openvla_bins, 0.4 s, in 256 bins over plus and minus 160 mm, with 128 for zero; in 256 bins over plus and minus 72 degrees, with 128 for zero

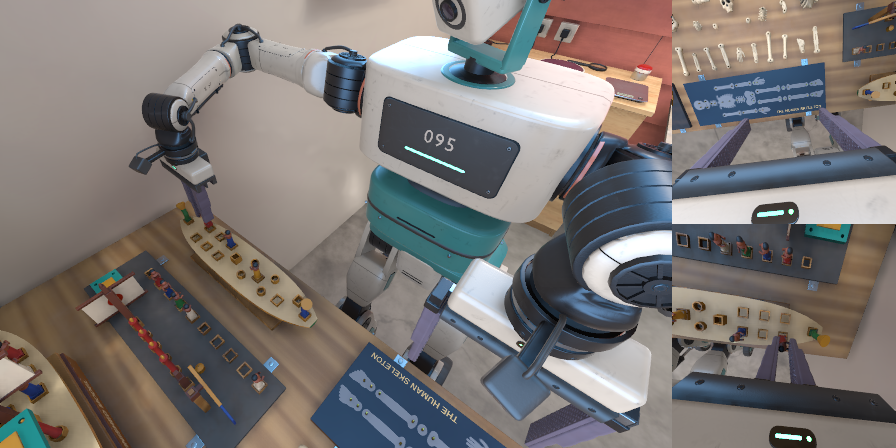R -316 -25 756, -5 68 74, -77 -49 40, 18. L 153 183 353, -3 69 72, -78 -47 42, 128. Base. Camera 644, 3 -69 -72

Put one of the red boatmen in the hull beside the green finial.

128 129 130 128 128 129 0 128 128 128 128 128 128 255 128 128 128
